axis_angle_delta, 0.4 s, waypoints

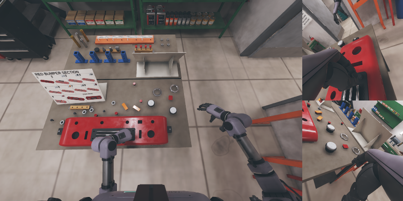R 391 -393 143, 3 1 -100, 82 57 3, 96, tips 15 -12 123, 26 105 124, 5 106 125, -16 106 122, -40 102 103. L 233 152 102, 1 -2 -100, -44 90 -2, 0, tips 15 -40 124, 21 -53 125, 5 -51 125, -11 -40 62, -27 -38 56. Base. Head 0 69. Camera 216 -1 875, 36 0 -93, 0 -100 0

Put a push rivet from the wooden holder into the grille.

right position: 0.0 0.3 -0.1; thumb: 0.0 0.0 0.0; index: 0.0 0.0 0.0; middle: 0.0 0.0 0.0; ring: 0.0 0.0 0.0
left position: 0.0 0.3 0.0; rotation: 0.97 0.22 -0.13 0.1; thumb: 0.0 -0.1 0.0; index: 0.0 0.1 0.0; middle: 0.0 0.1 0.0; ring: 0.0 0.0 0.0; little: 0.0 0.0 0.0
base: -0.3 9.4 0.0
